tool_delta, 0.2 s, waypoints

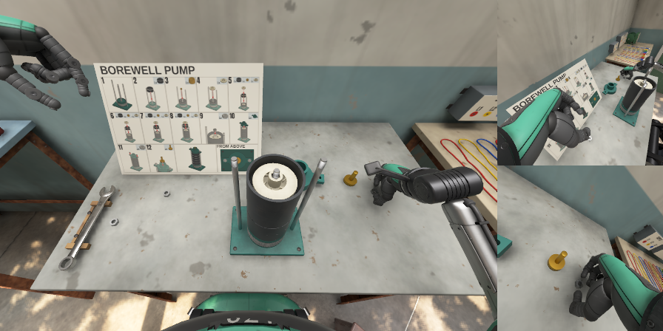R 353 463 280, 0 100 1, 38 -1 93, 16, tips 17 25 106, 17 69 108, 6 43 74, -10 40 66, -21 39 60. L -287 164 278, 44 84 -32, -58 0 -82, 16, tips 15 -25 124, 15 -69 125, 6 -43 74, -10 -40 66, -22 -39 60. Base. Head 0 45. Camera 473, 0 78 63, 100 0 0

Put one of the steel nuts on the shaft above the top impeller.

R501501502500500516501t500500500i500500500m500500500r500500500l500500500 L500500500500500500501t500500500i500500500m500500500r500500500l500500500 B500500500 E500500
